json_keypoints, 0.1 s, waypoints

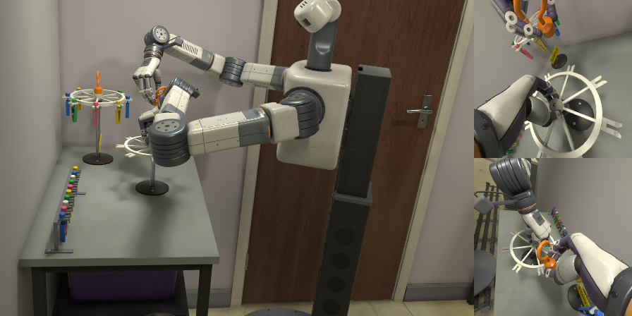R 585 -85 283, -29 7 -96, 24 97 0, 21, tips 15 28 124, 24 65 125, 6 64 125, -10 43 56, -22 42 51. L 537 25 170, 0 -1 -100, -93 36 -1, 23, tips 16 -27 124, 24 -65 126, 6 -67 125, -10 -43 56, -22 -41 51. Base. Camera -23 1523 748, 17 -92 -36, -97 -22 10
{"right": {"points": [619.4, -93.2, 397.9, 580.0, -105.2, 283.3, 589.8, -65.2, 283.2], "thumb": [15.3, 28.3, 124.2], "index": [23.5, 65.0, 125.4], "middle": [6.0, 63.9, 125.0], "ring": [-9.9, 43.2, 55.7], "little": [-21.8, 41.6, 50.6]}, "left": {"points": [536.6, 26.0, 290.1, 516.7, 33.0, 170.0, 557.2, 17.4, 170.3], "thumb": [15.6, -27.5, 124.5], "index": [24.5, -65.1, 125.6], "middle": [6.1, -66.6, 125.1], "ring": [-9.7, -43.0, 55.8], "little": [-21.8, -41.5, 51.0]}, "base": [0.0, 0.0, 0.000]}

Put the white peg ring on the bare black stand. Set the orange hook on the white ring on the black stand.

{"right": {"points": [619.0, -93.1, 398.1, 581.7, -98.2, 283.4, 587.9, -72.1, 283.3], "thumb": [15.5, 41.1, 120.2], "index": [22.5, 58.9, 123.9], "middle": [6.0, 57.2, 122.3], "ring": [-10.3, 42.8, 55.6], "little": [-21.3, 41.4, 50.8]}, "left": {"points": [536.8, 25.1, 279.1, 523.6, 30.4, 159.1, 550.3, 19.8, 159.1], "thumb": [17.5, -48.2, 118.5], "index": [22.9, -55.6, 122.7], "middle": [5.7, -58.1, 121.9], "ring": [-10.2, -42.6, 55.8], "little": [-21.2, -40.6, 51.6]}, "base": [-0.1, 0.1, 0.000]}
